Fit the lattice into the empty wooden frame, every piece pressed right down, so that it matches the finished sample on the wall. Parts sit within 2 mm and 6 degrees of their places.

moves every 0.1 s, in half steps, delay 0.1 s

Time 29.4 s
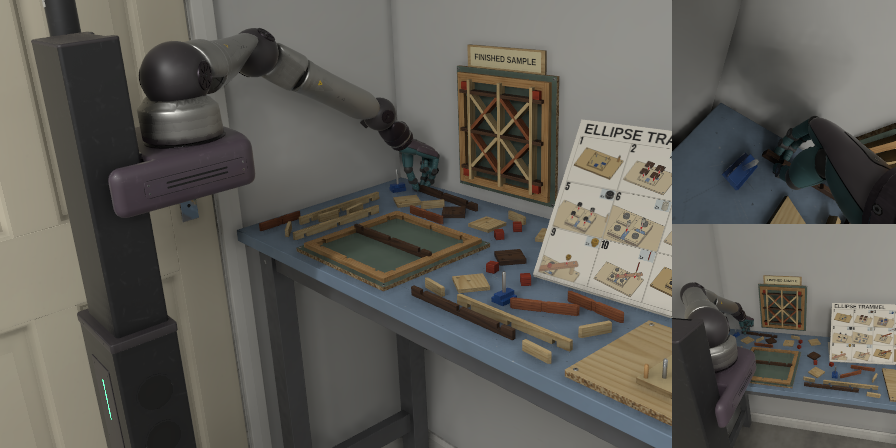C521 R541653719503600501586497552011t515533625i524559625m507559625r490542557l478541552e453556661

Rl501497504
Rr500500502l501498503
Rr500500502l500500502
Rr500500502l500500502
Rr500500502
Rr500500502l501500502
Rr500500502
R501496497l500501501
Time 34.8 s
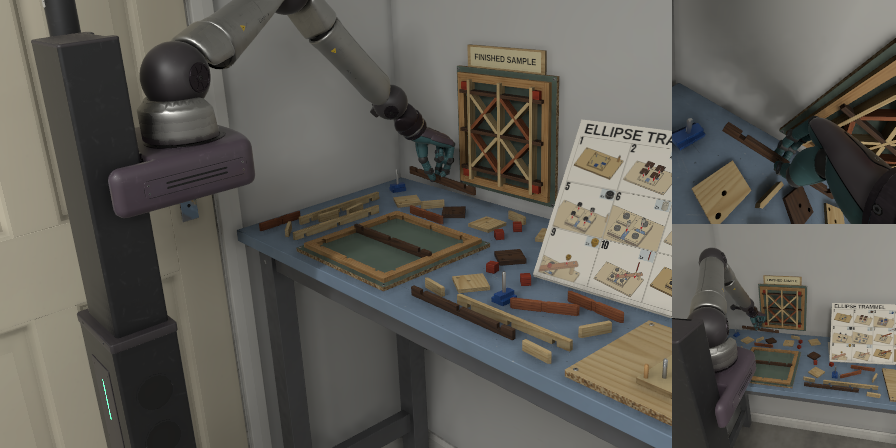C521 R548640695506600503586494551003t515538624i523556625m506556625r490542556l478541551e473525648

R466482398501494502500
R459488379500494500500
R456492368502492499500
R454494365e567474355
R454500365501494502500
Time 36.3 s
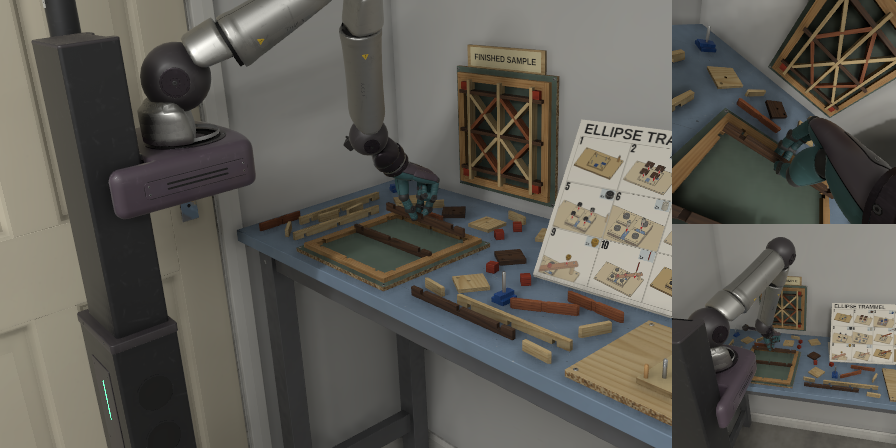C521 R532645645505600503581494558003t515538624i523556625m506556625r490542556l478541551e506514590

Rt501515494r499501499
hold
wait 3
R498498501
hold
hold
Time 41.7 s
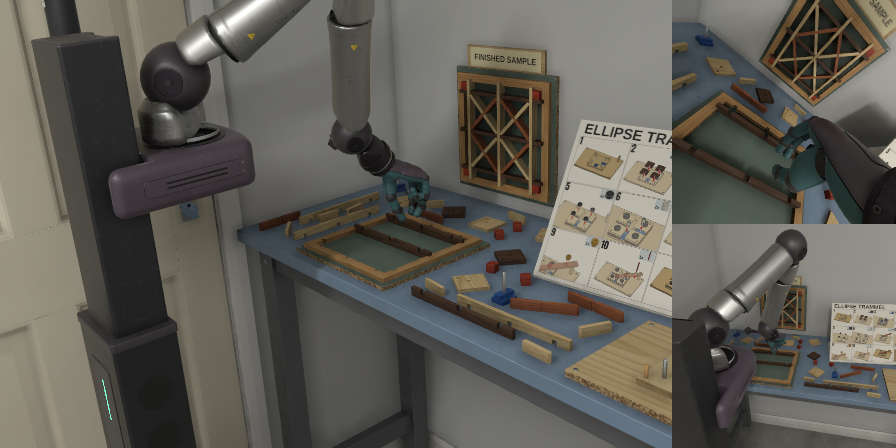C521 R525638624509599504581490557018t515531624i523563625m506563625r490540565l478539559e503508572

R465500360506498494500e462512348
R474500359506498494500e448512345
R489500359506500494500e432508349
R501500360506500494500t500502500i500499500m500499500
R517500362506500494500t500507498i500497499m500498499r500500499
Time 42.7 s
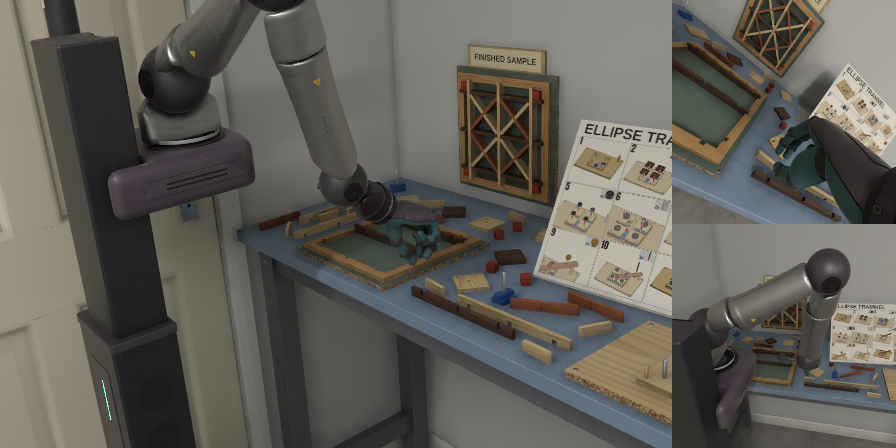C521 R525638568518598513579478557007t516538623i523559625m506561624r490540565l478539559e476512516

R554514386504500495500i500502501
R547522407
R536532438502500496500
R525538469
R515534490e511540488
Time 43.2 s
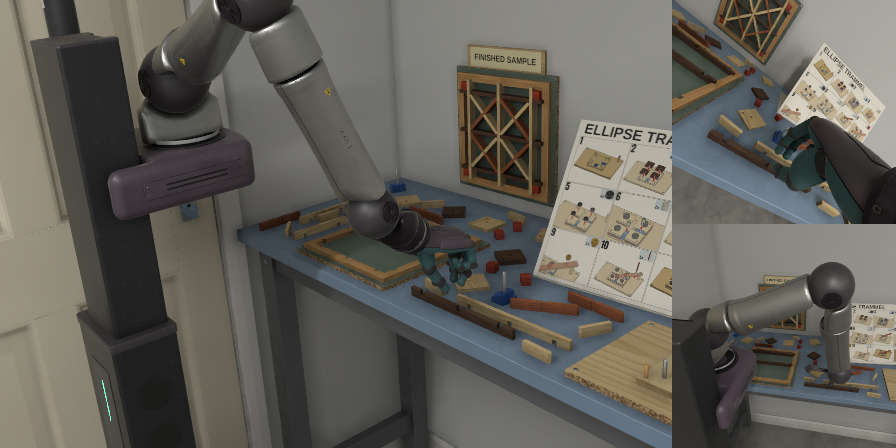C521 R536641545521597515579474556012t515533624i524561625m506561625r490540566l479539560e472517511

R507526500e505528489
R504514502
hold
hold
hold
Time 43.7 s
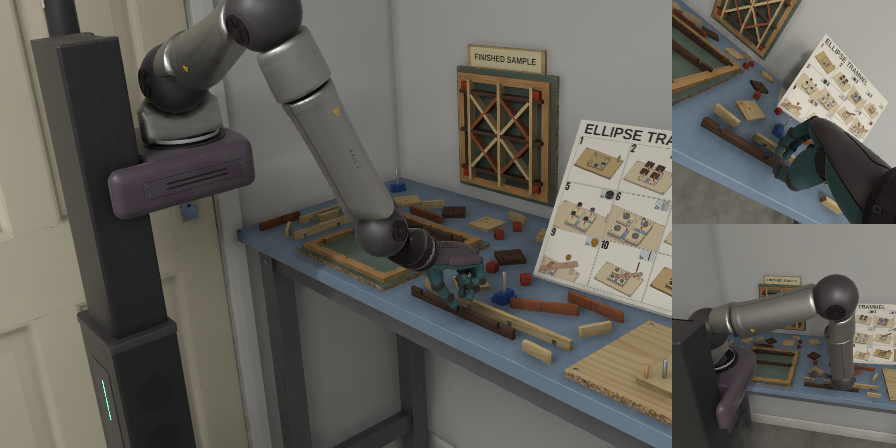C521 R539646544522596516578473556012t515533624i524561625m506561625r490540566l479539560e474523509

hold
hold
R498498504
hold
hold
R498500504
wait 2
R498498501
R498500501
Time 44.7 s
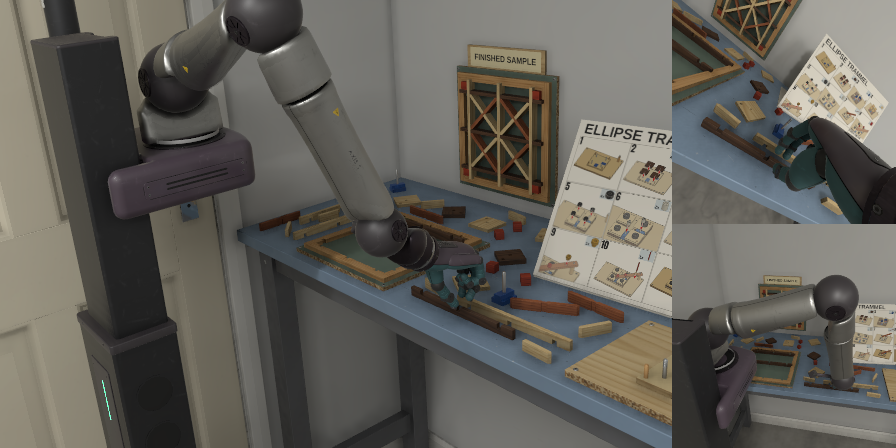C521 R539646544522596516578473556012t515533624i524561625m506561625r490540566l479539560e474523509

R505506504
R511514505
R514522507
R512528507t500504500i500495500m500495500
R509528506
R505526504i500494500m500495500
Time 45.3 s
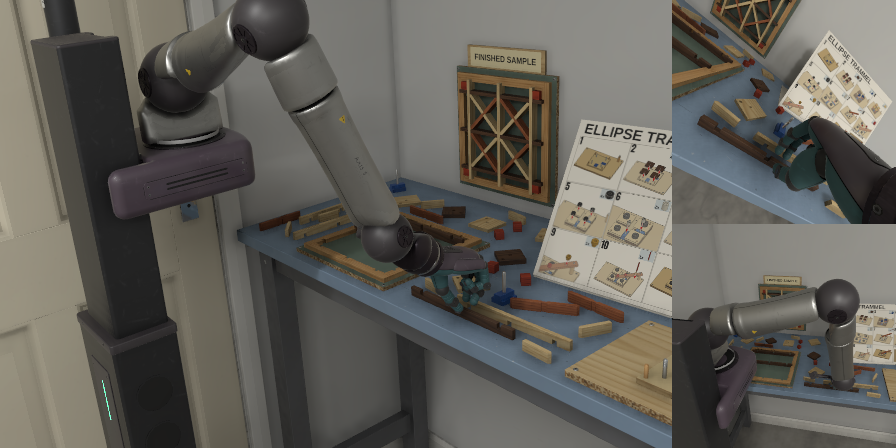C521 R541649545522596516578473556011t515534624i524560626m506560625r490540566l479539560e476527509

R502516503t500503500i500494500m500495500
Rt500501499i500498499m500499499
Rt501508498i499496498m500496498r500500499l500500498
Rt502515495i498494497m500495497r500500497
Rt502516494i498493497m500494497l500500497
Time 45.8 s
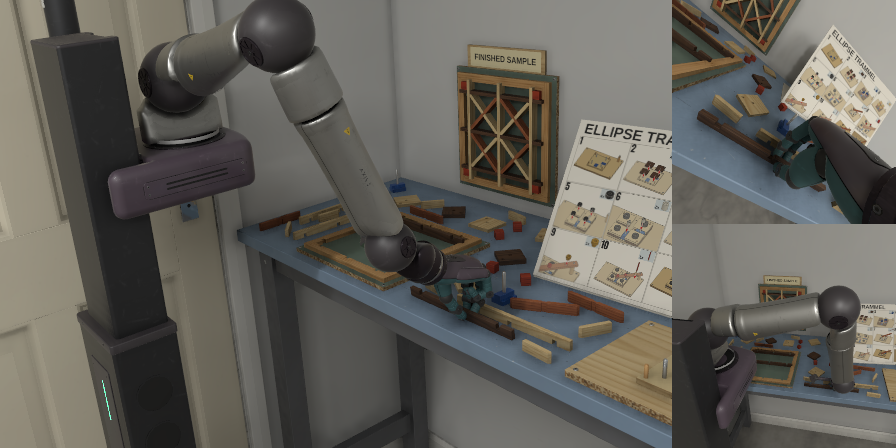C521 R542653545522596516578473556005t515535624i524555626m506556625r490540566l479539560e477530509

Rt502516494i498492497m499492496r500500497
Rt502515495r500500497l501501497
Rr500500497
Rr500500497l501501498
R498496501m500493497r500501497l500500498
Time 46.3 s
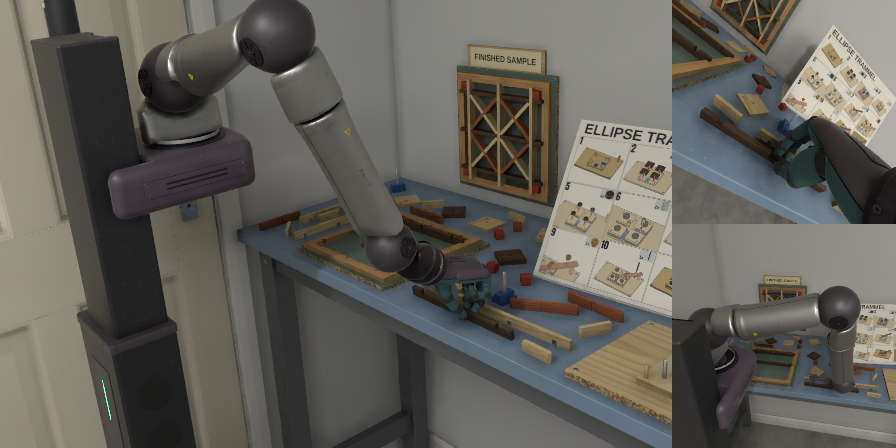C521 R542653545522596516578473556003t515537624i523555626m506555625r490540561l479540555e477530509

R494480499
R489462498r500501498l500500498e484464501
R484436505498500501500e476438506
R481424522
R485428558496500505500r499501498l500501499
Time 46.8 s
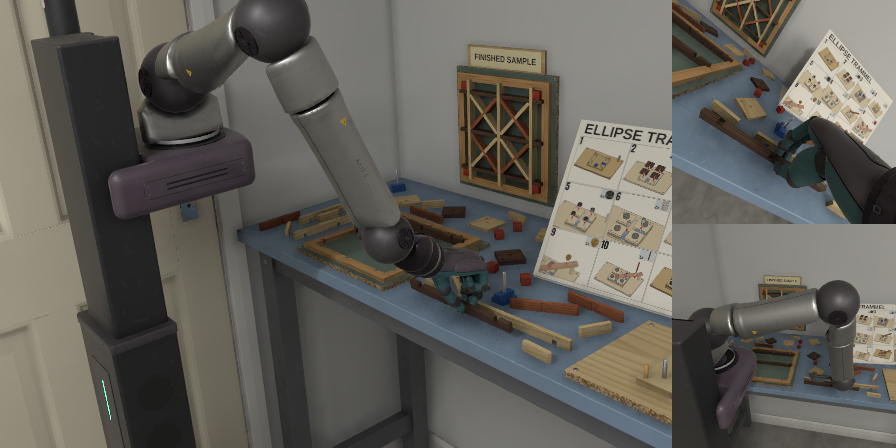C521 R540648545522596515579473556003t515537624i523555626m507556625r490541558l479540552e475525509

R489446596494500506500
R491468628494500509500
R484484640493498512500r500502499
R468494641493498512500
R453498636494498509500
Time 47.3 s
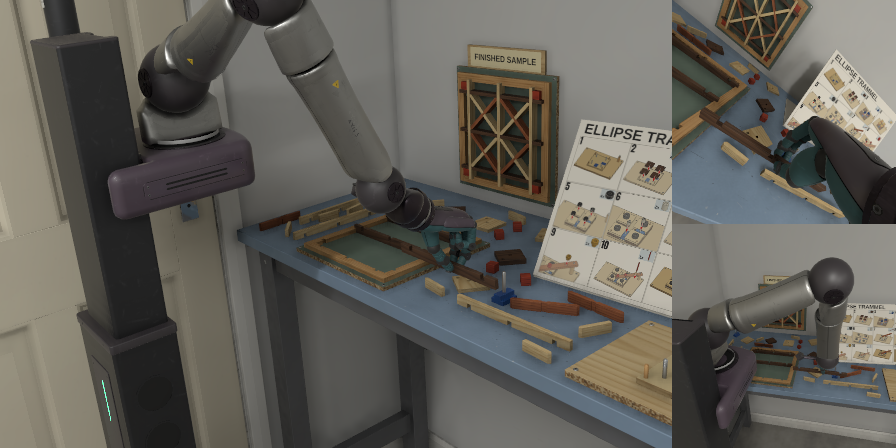C521 R538638563517598512580479557003t515537624i523555626m507556625r490542556l478541551e477515515

R434500625494500509500
R420498615493500507500
R408498604493502507500
R399500598493500507500
R394502594496500508500
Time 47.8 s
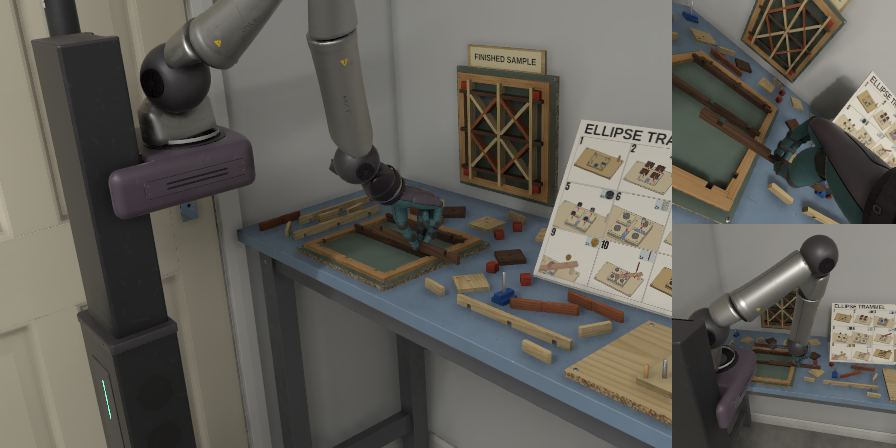C521 R525638590511599508580487558003t515537624i523555626m507555625r490543556l478541551e493507539

R393504589496500508500
R401510582494500506500e544524593
R416516569494500506500e541536583
R439526550e539546563
R462534530e535552542
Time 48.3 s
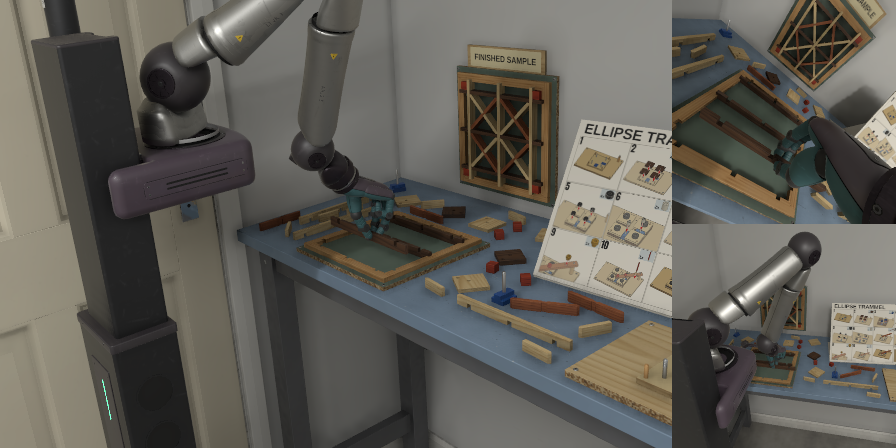C521 R505639608506600504581493559003t515537624i523555626m507555625r490543556l478541551e502509560

R481534515
R492526505
R496514501
R497506499
hold
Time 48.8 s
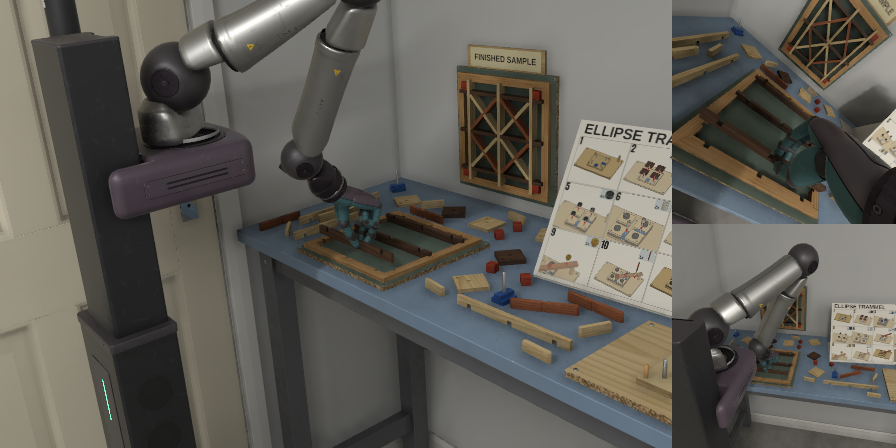C521 R500645612505600503581494559003t515537624i523555626m507555625r490543556l478541551e508517566

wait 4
R498498497
hold
hold
hold
R501504497501500497500
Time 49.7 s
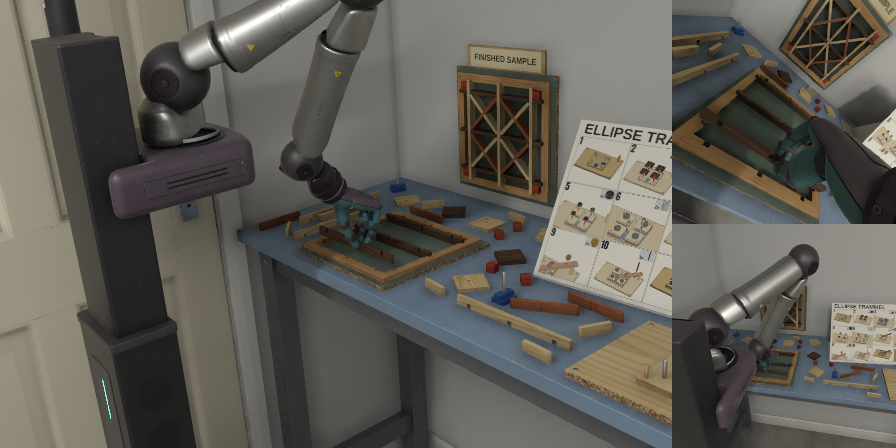C521 R500645612505600503581494559003t515537624i523555626m507555625r490543556l478541551e508518565

R501510497502498496500
R502514496504498495500
R499514496506498494500
hold
R499504498
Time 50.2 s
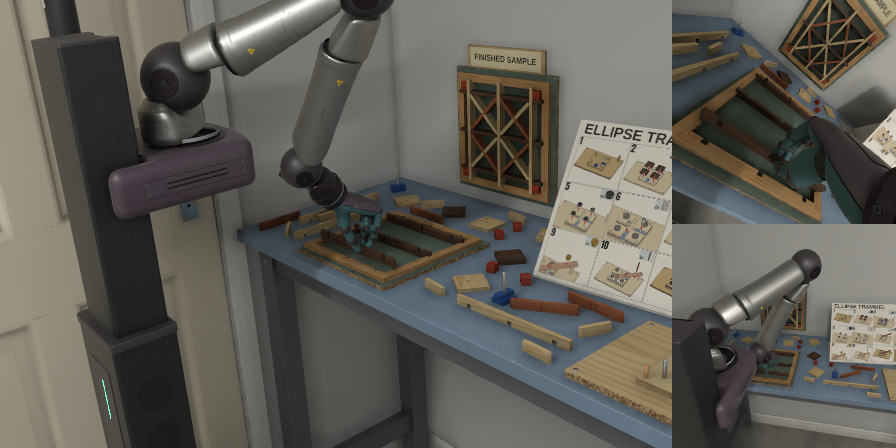C521 R500647611508600506580490559003t515537624i523555626m507555625r490543556l478541551e509521564

R499504498
R500506500
R499508498
R499508498
hold
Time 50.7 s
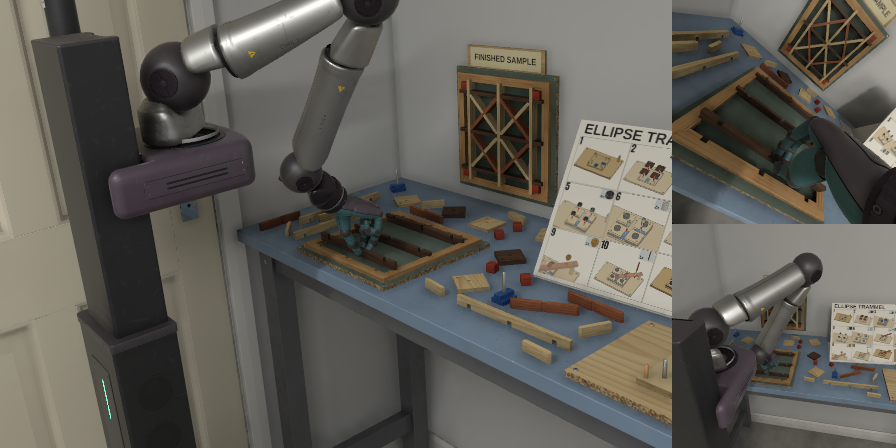C521 R501649611509599506580490559003t515537624i523555626m507555625r490543556l478541551e510524563

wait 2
R499508498t503524490i498488495m499488494r500500501
R497512499t505532484i497483493m498484491
R497516499t505533483
R497518499m497483491
R497518499r500500499
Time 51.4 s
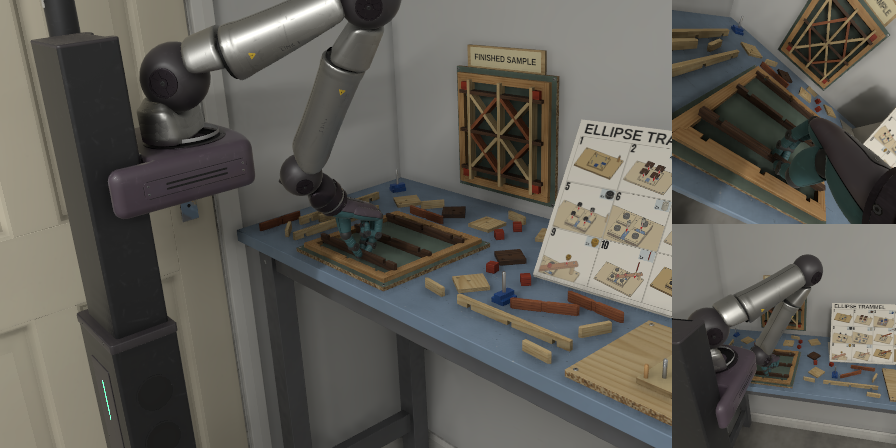C521 R501650611509599506580489559002t517538624i526554626m510555625r490543557l478541551e510525563

R497518499
R497518499
hold
hold
hold
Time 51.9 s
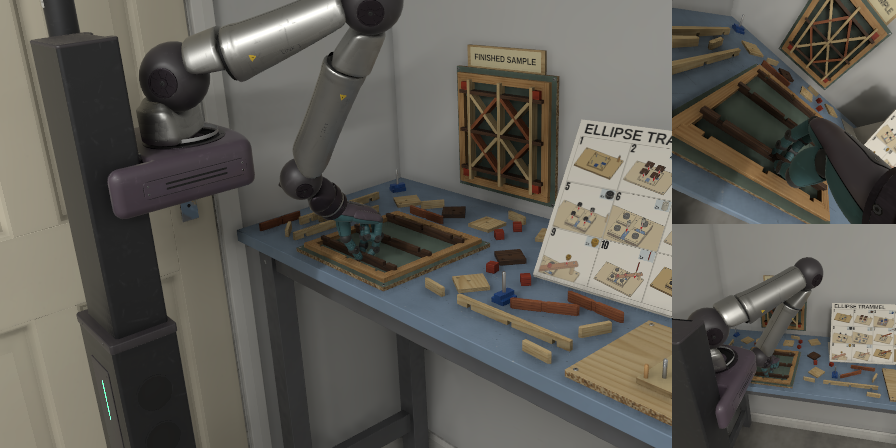C521 R501652611509599507580489559001t516539624i527555626m504555625r490543556l478541551e511527563

R499506498
R499500498500500500500t502525489i494487494m501487493
Rt501509497i498496498m501495498
R499500498t500499500i501501500m500501500
Rt501497500i502503500m500503500
Rt500495500i501505500m499505500
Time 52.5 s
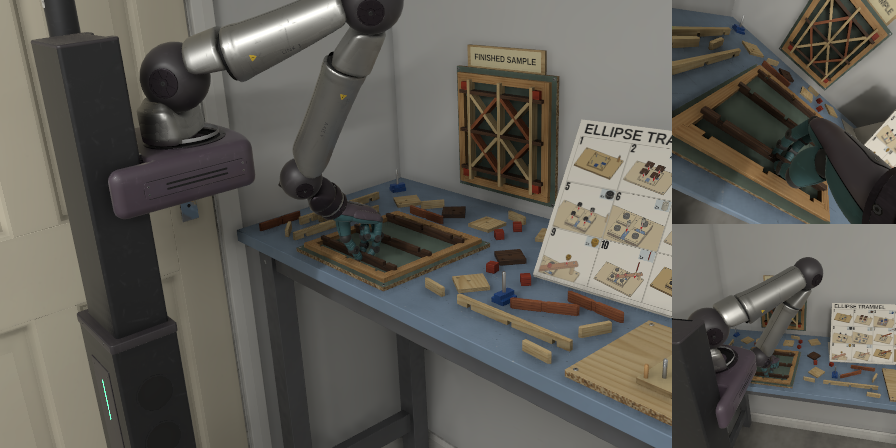C521 R501652611509599507580489559004t516537624i526556626m504556625r490543556l478541551e511527563

Rt500495500i499507499m501506500r500498503l500499502
Rt499494501i498504500m502503500r500497504l500498505
Rt499495501i497502500r500499505l500499504
Rt499495501i498499500m502500500r500499503
Rt499495501r500500502l501500502
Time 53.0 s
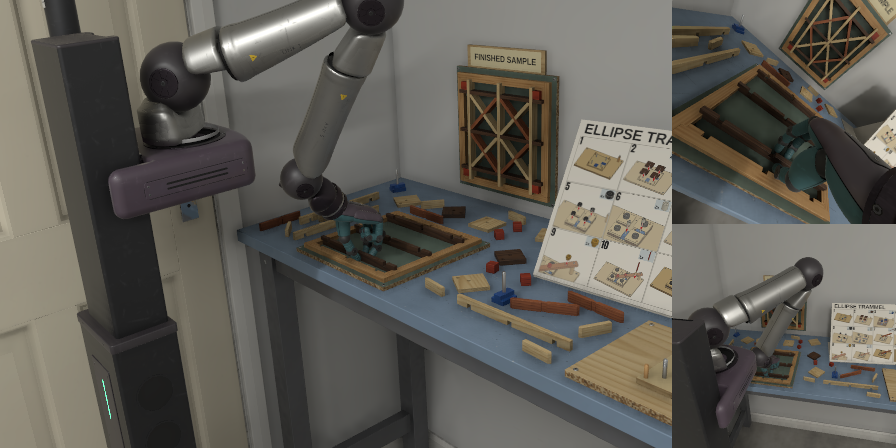C521 R501652611509599507580489559015t516533624i525563626m505562625r490541560l478540555e511527563

Rr500500502
Rt499495501r500500502
R498498497r500500502l500500502
R496482498t498494501r500500502
R497462495t498491501i499502500m500502500r500500502
R505442482499500498500r500500502l500500501e471428481
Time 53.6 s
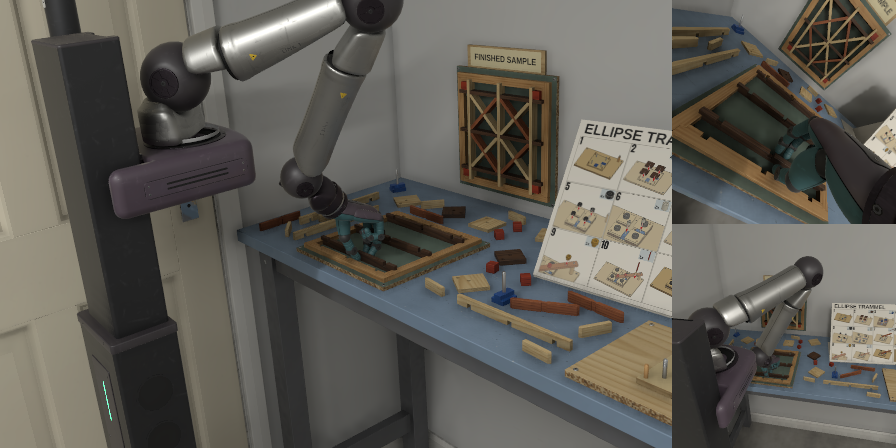C521 R501650611509599506580489559017t515530624i524562625m506562625r490541564l478540558e511526563

R517430465496502498500t500497500e454406470
R542438436492502496500t501503500i500501500
R561454414489502495500t501505500
R576474397488502493500l501499500
R583486390488502493500
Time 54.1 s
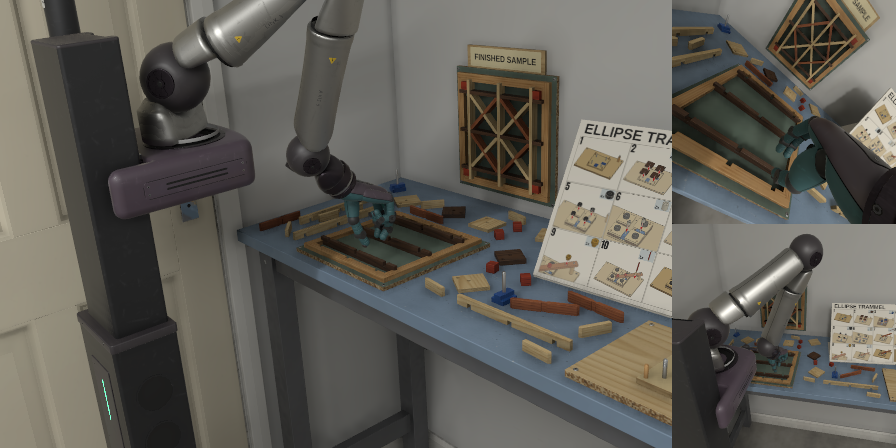C521 R508639600511599502580490559021t515528625i523564625m506564625r490541566l478540559e502509557

R587494388487502494500
R587496388487502494500
R585498389486502493500e468490447
R585498389486502493500e472498447
R585500389486500493500e476504449
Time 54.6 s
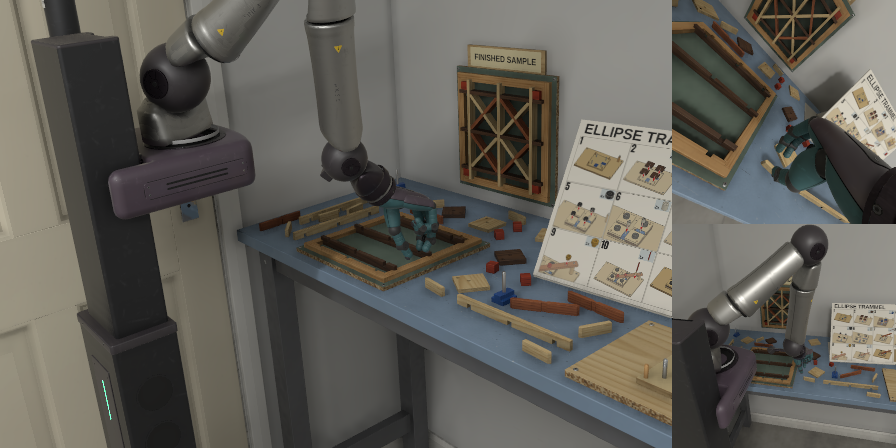C521 R526638577516599493580492559020t515529625i523564625m506564625r490541566l479539559e493503546

R585500389487500492500
R585502389487502492500
R583504390487502492500
R577512402488502493500
R565520417489502495500
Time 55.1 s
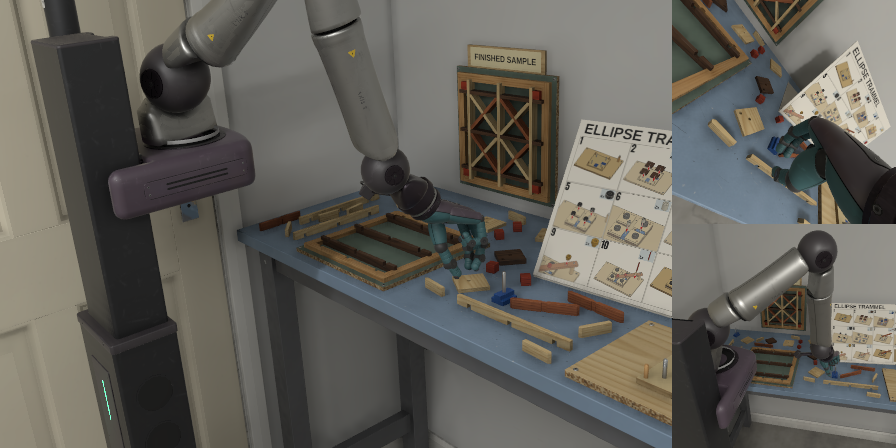C521 R544638554521596484580493559020t515529625i523564625m506564625r490541566l479539559e489505536

R547530440
R530536461
R516534480
R508526490
hold
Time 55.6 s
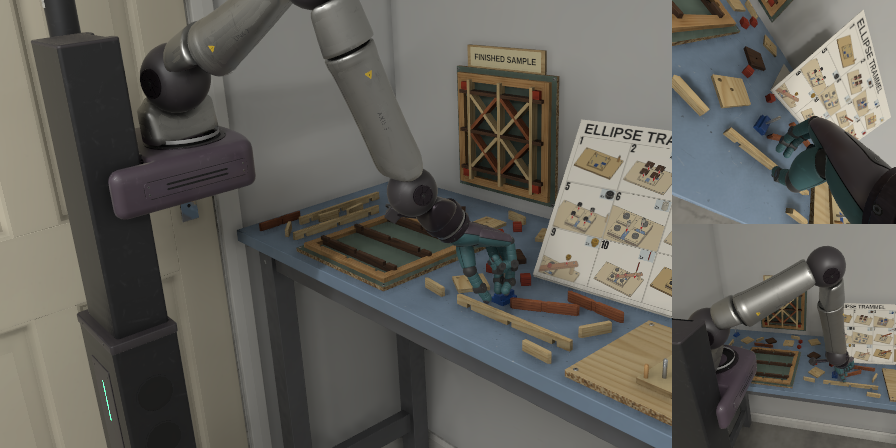C521 R553645543522596480581494559020t515529625i523564625m506564625r490541566l479539559e490513530

hold
hold
hold
R499508503499500498500
R501518504497498499500
R502528503
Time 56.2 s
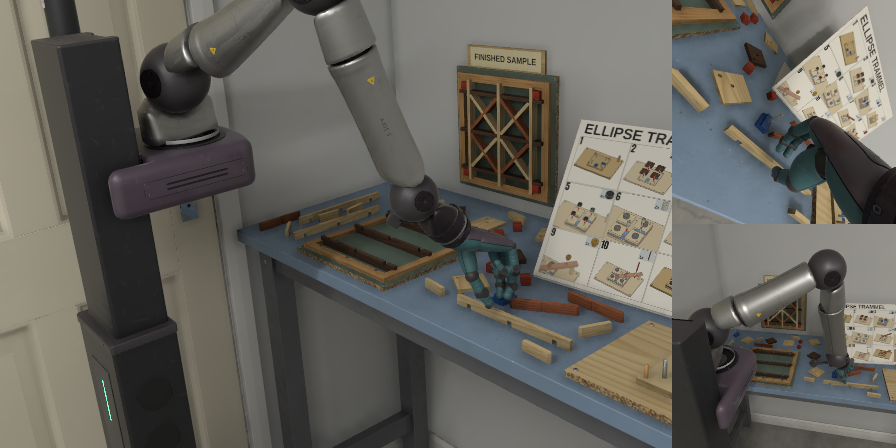C521 R553647543522595480581494559020t515529625i523564625m506564625r490541566l479539559e491515530

R504532499t500506500i500495500m500495500
R505530497
R504524495t500507500i500495500m500495500
Rt500506500i500495500m500495500
R499506498t500506500i500495500m500495500
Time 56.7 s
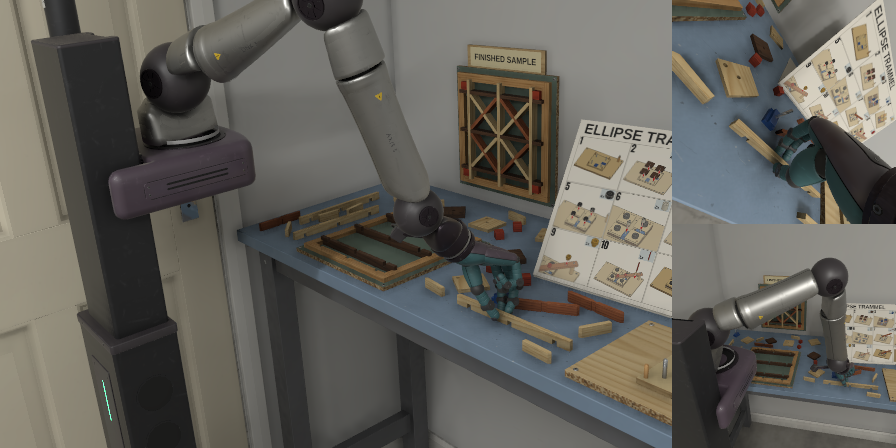C521 R555653542522595479580494559008t515536625i524559625m506559626r490541566l479539559e494521530

Rt500503500i500495500m500497500
Rt501506498i500498499m500497499
Rt501512496i499496498m500495497r500500498l500501499
Rt502518493i498493497m500492496r500500497l500500497
Rt502518493i498492497l501500497
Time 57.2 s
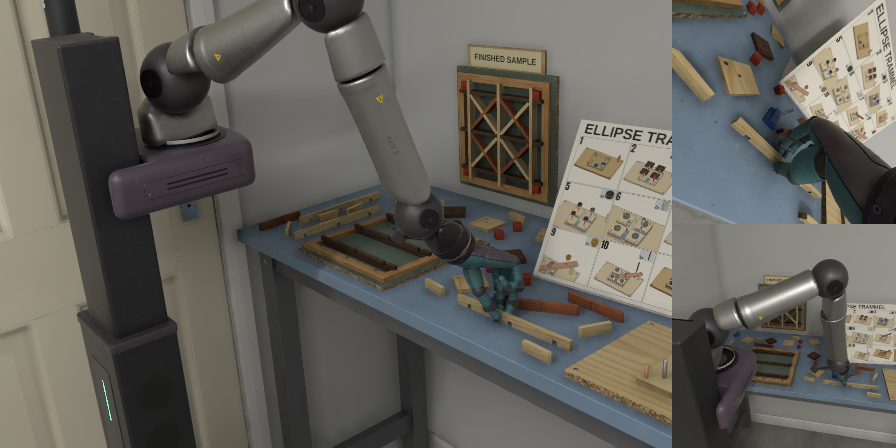C521 R555653542522595479580494559004t515538625i524557625m506557626r490541565l479539559e495521530

Rr500500497l501500497
Rm499491496r500500497
Rl500500498
Rr500500497l500500498
R497496502
R493480504r500501497l500501498
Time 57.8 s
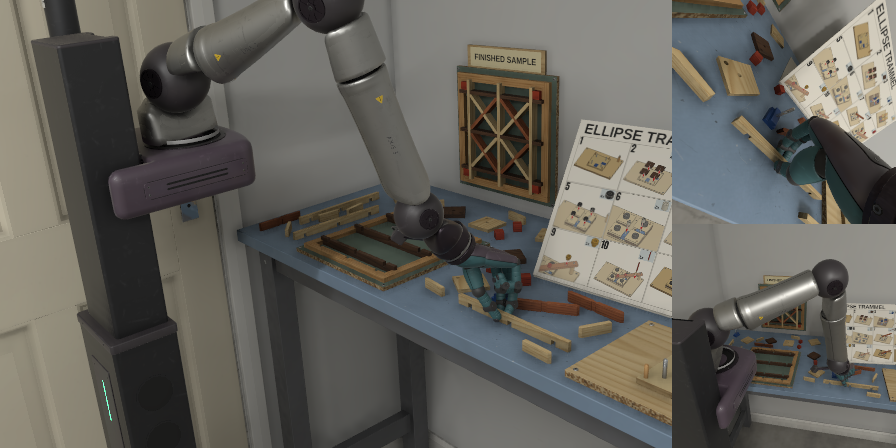C521 R555653542522595479580494559003t515539625i524557625m507557626r491540560l479539554e495522530

R488462510
R479438519500496500500e473444503
R465426530500490500500r499501498l500501499
R446428545500478500500
R430444558500466500500
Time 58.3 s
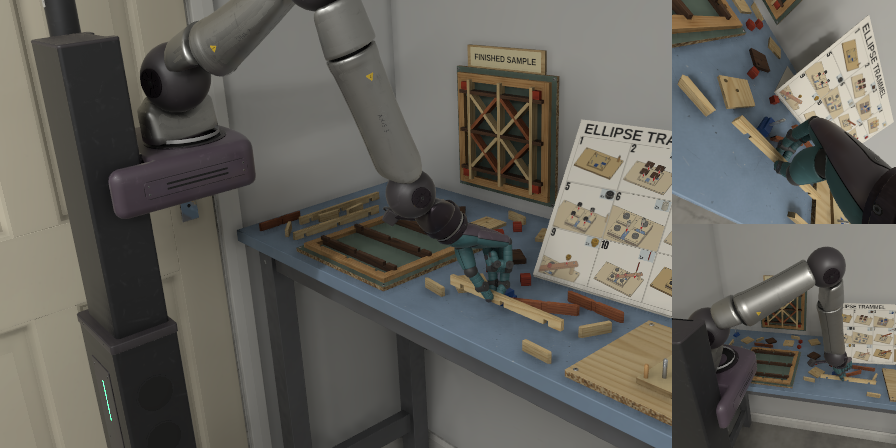C521 R551644545523595480578494562003t515539625i524557625m507557626r490542557l479541552e491514531

R421464566500456500500
R420480567500452500500
R420492564500450500500
R422498563501450502500
R425500564501452502500e492498496
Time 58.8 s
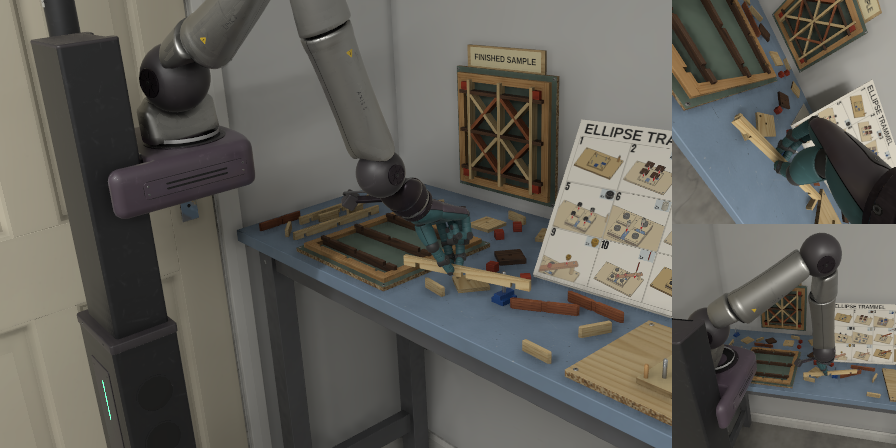C521 R536638559528595487555495583003t515539625i524557625m507557626r490542556l478541551e484505529

R427500564501452502500
R434500563500452500500
R442500562500450500500
R454500561501452502500
R464500562501452502500
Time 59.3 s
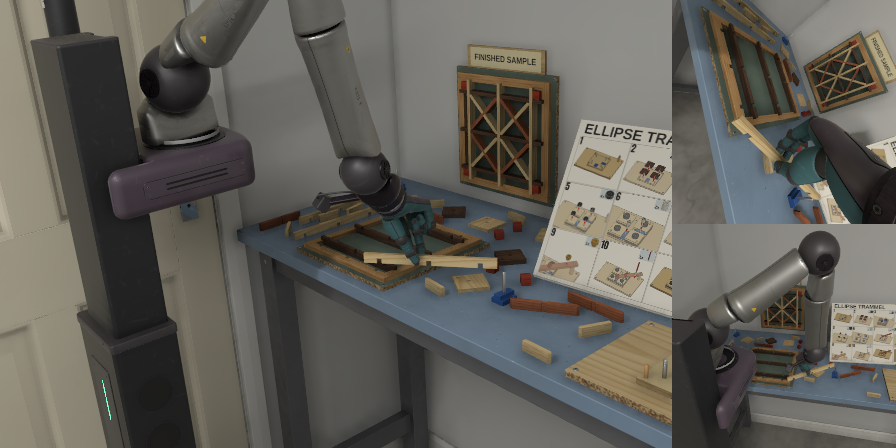C521 R522638572531595498523495597003t515539625i524557625m507557626r490542556l478541551e484504531

R476500561501452502500
R487500561500452500500
R497500562500452500500
R505500562500452500500
R509500561500450500500
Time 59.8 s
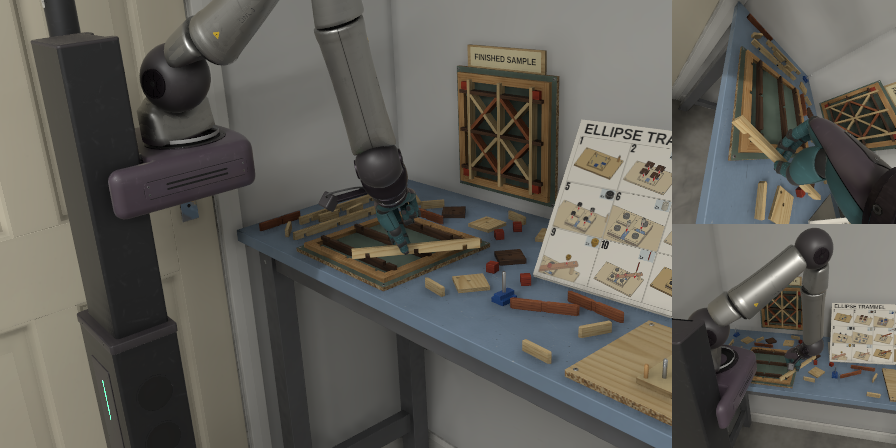C521 R519638585529595508489495599003t515539625i524557625m507557626r490542556l478541551e491504541

R509500561501450502500e535508568
R511500560500452500500
R511504560500454500500
R513508556500456500500
R512514552500462500500
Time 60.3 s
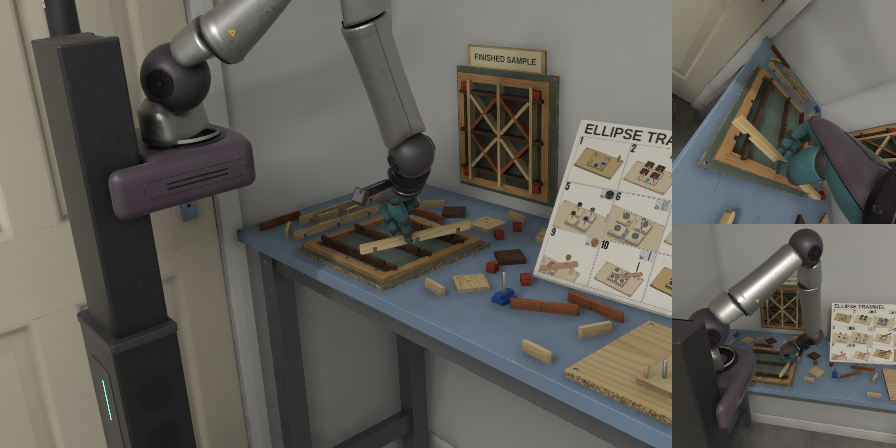C521 R522638598525595518456494589003t515539625i524557625m507557626r490542556l478541551e499506555

R512524540500472500500
R510532529500482500500
R507532517
R504524509
R501514504
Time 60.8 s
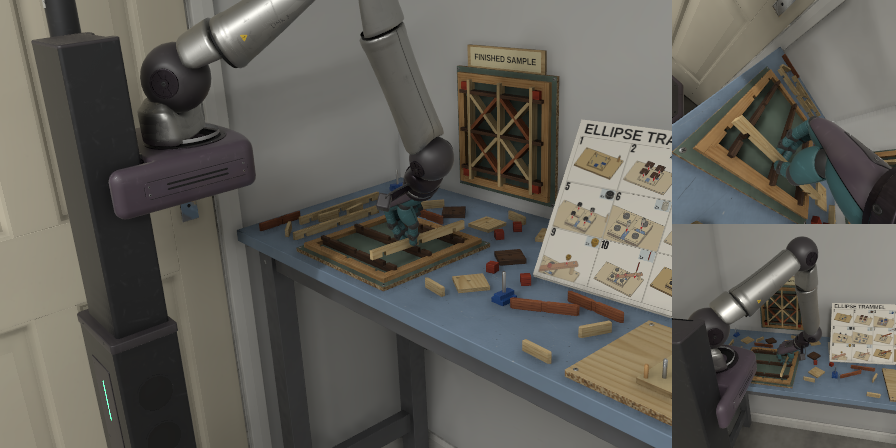C521 R524644606521595522441494581003t515539625i524557625m507557626r490542556l478541551e505512564

Rt502516494m499491495r500501499l500501499
hold
hold
R498502501501498497500
R499506503502494496500
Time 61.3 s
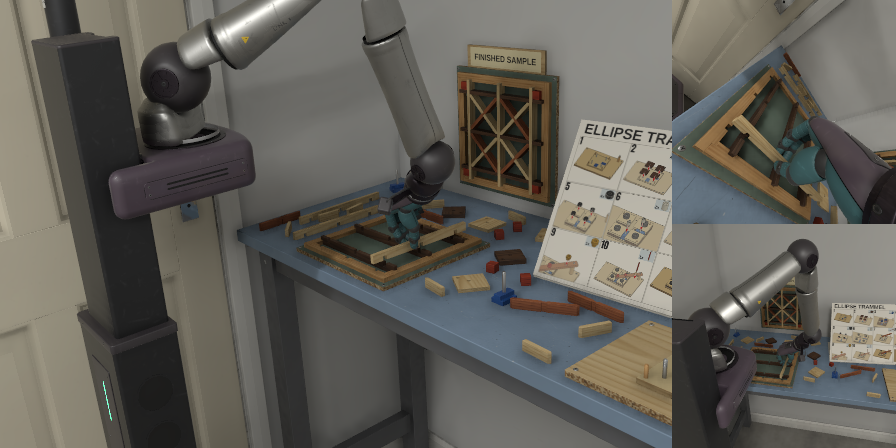C521 R524645606521595522441494581003t515538625i524557625m506556625r490543555l478542551e506514565

hold
R500504500
R500508500
R499514498
R497520499
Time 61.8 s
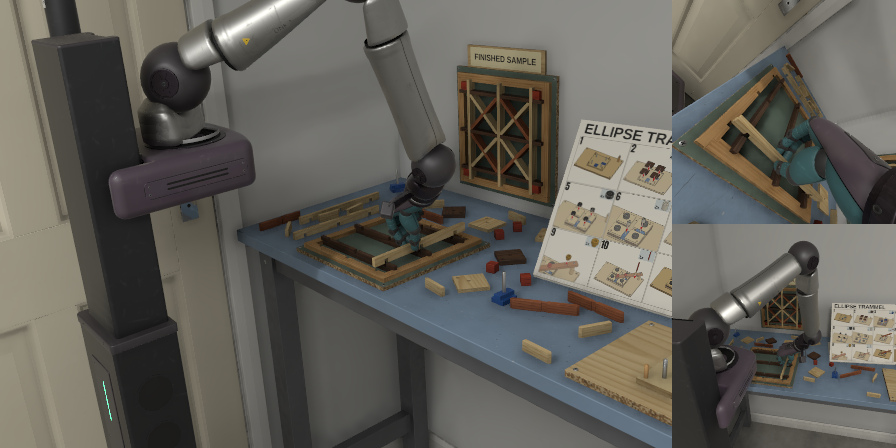C521 R525647606522595523439495579003t515538625i524557625m506556625r490543555l478542551e506515564

R497518499e508520490
R497514499e505514489
Re503508493
hold
hold
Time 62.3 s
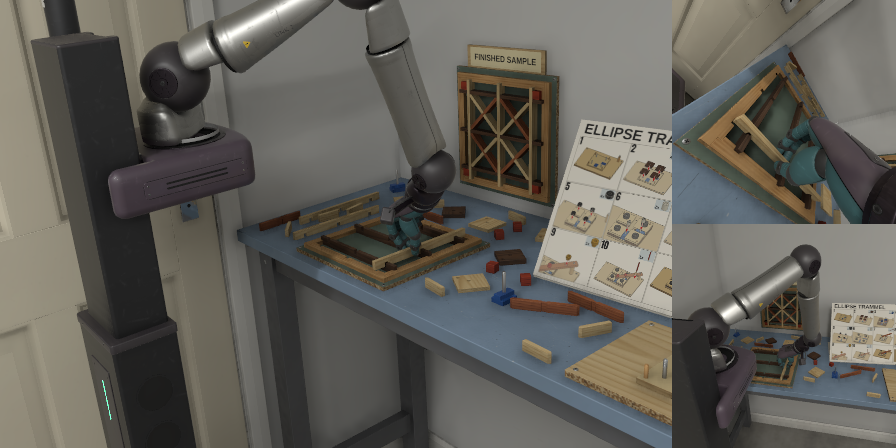C521 R525649606522595523439495579003t515538625i523556625m506556624r490543555l478542551e507518563

R497500499i499492497m499493497
R497496499
R497496499500498500500
hold
R497498499502496499500
hold
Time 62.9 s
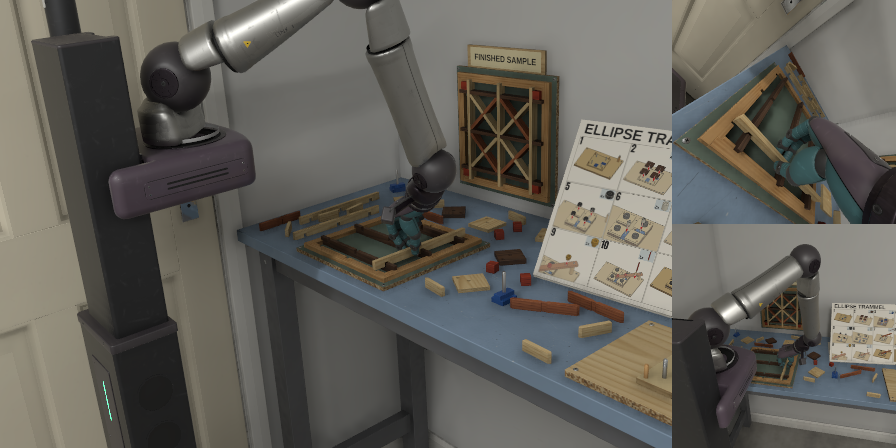C521 R525649606522595524438495579003t515538625i524556625m506556625r490543555l478542551e507517563

R497502499
R497504499
R497506499
R497508499
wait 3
R497500499
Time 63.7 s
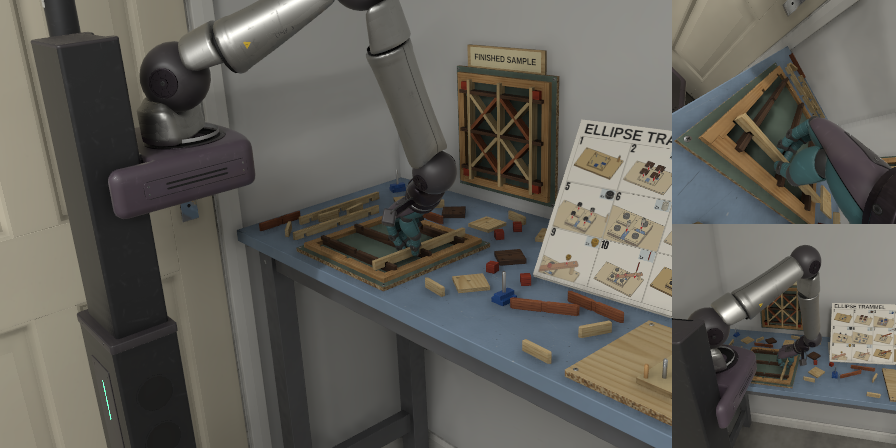C521 R525649606522594525438494578003t515538625i524556625m505556625r490543555l478542551e508518563

R497494499
R497492499498498501500
R498494497498496501500
R498496497500496500500
hold
R497502499
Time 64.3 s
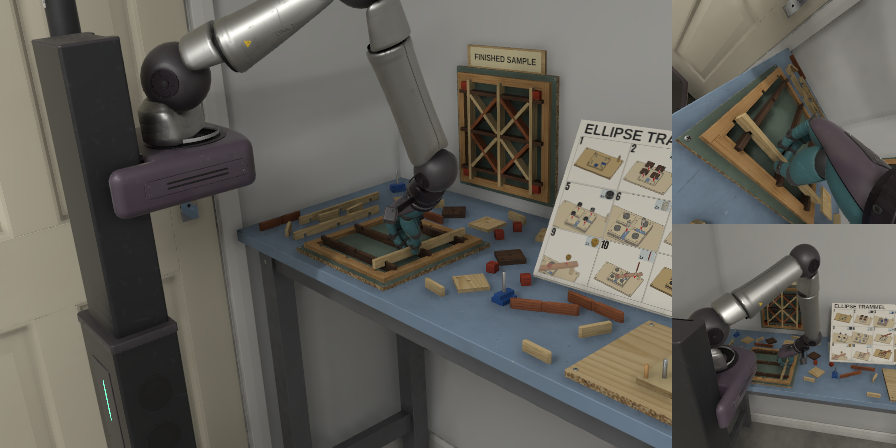C521 R525649606521595524436495577003t515538625i524557625m506556625r490543555l478542551e507517564

R497504499
Ri498491496m500494497
R496504498
R497502499
R498502501
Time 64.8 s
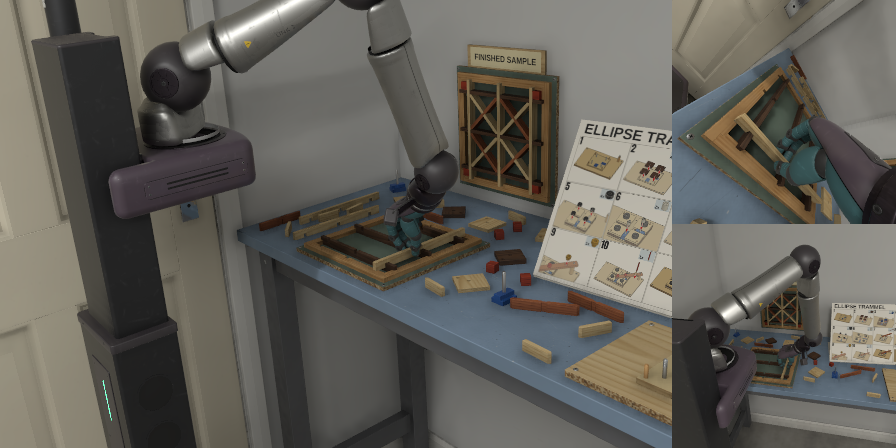C521 R525649606521595525436494577003t515538625i524556625m506556625r490543555l478542551e508518564

R498502501
hold
R497504499
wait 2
R497504499t502520492i497489496m500492497r500500501
R497506499t504530486i496484493m500487494l501500501
R497508499t505534483i496481492m499485493
R497510499
R497512499r500501499
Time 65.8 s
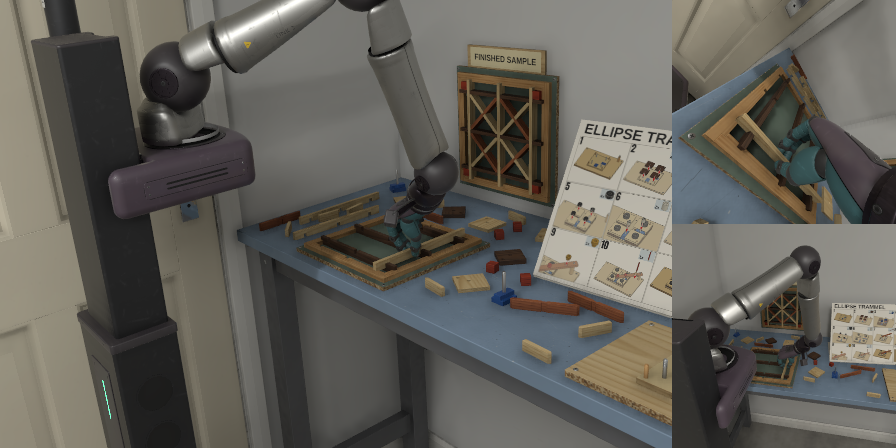C521 R525650606521595525436494577002t514539624i523556625m505556625r490543557l478542551e508518564

R498510501
hold
hold
hold
hold
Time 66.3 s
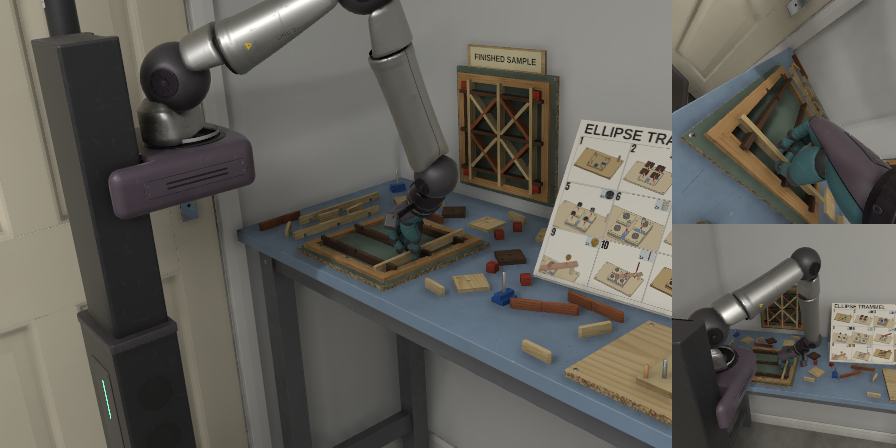C521 R525651606521595525436494577002t514539624i523556625m503556625r490543556l479542551e508520564

hold
R498500501t504526489i498486494m502488494
R498498501t501509497i499495498m501496498
Rt500499500i500501500m499501500
Rt500497500i500503500m498503500
Rt500495500i500505500m498505500
Rt500494500i500506500m501506500r500498503l500498502
